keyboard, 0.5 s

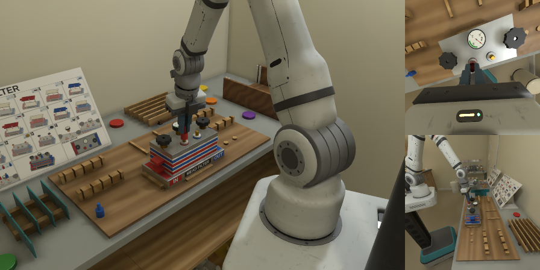R -49 527 940, -7 99 12, 85 0 53, 9. Base. Camera 703, 1 50 86, 100 -1 0

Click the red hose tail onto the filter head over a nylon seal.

> f15 x9
